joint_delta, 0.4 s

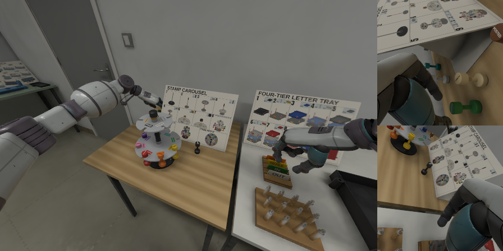R joints 125 66 -82 128 87 -59 2, 621 -162 168, 10 -5 -99, 50 87 1, 16, tips 21 33 153, 23 83 154, 9 55 93. L joints 98 62 -53 69 109 -57 -100, 915 538 101, 63 10 -77, -16 99 0, 20, tips 22 -30 153, 23 -85 155, 8 -54 93. Torso joints 292. Base. Head 22 35. Camera 256 34 498, 76 31 -57, 38 -92 0

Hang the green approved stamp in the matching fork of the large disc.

Rt500500500i500500500m500500499 L488494488487514520476491t500492500i501507500m500500500 B500500500
